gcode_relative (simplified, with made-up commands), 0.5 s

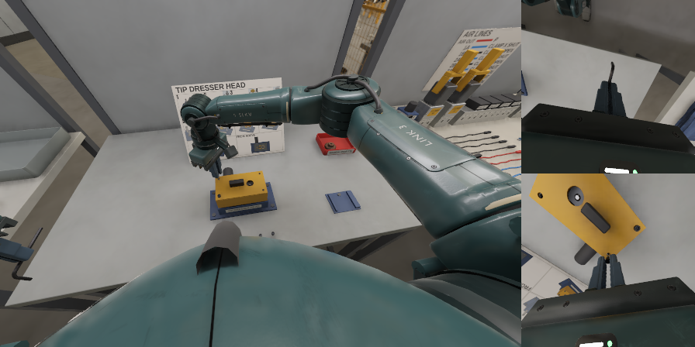R 478 61 981, 0 0 -100, -84 55 0, 9. L 276 422 1048, 0 0 -100, 0 100 0, 4. Base. Head -10 50. Camera 105 -13 1399, 63 -11 -77, -17 -99 0

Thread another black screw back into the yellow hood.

T1 G91 G1 X-0.2 Y-0.2 Z-10.9 A0.5 B-0.1 C0.0 S0.0
T2 G91 G1 X0.0 Y0.0 Z0.0 A0.0 B0.0 C0.0 S0.2
